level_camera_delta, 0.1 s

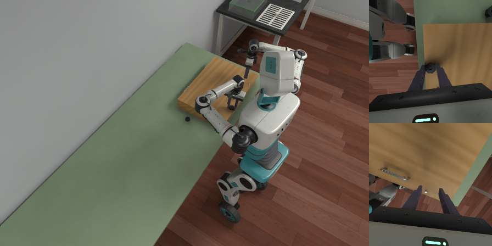R 453 1444 1465, 0 100 0, 32 0 95, 56. L 328 1507 1205, -1 100 0, -90 -1 44, 34. Base. Camera 1621, 0 81 58, 100 0 0

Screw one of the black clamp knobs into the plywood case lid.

L500500500500500500518 B500500500
